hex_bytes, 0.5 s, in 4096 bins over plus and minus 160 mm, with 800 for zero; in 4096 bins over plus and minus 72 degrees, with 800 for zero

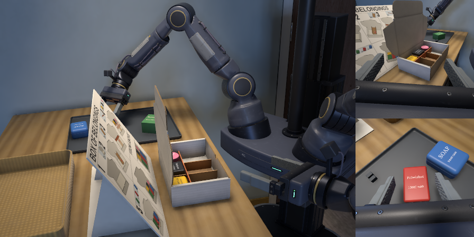R -305 517 1237, -39 64 -66, -86 0 50, 72. L 169 413 654, -69 7 72, 72 13 68, 110. Base. Camera 586, -2 40 92, 100 4 0

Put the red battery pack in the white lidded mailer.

7647F993D80080080057F800800800800800800000800800800
